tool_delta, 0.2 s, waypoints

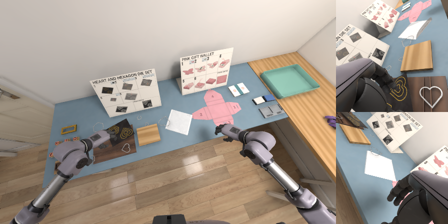R 331 697 148, 0 100 0, -68 0 73, 40, tips 15 19 124, 23 74 126, 5 75 125, -13 75 122, -34 75 110. L -349 697 113, 0 100 0, -60 0 -80, 40, tips 15 -19 124, 23 -74 126, 5 -75 125, -13 -74 122, -34 -75 109. Base. Head -3 66. Camera 831, 0 91 41, 100 0 0

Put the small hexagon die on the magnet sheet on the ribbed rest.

R501500500t501499500i500500500m500500500r500500500l500501500 L500501500500500500499t501501500i500500500m500500500r500500500l500500500 B479453443 E499500
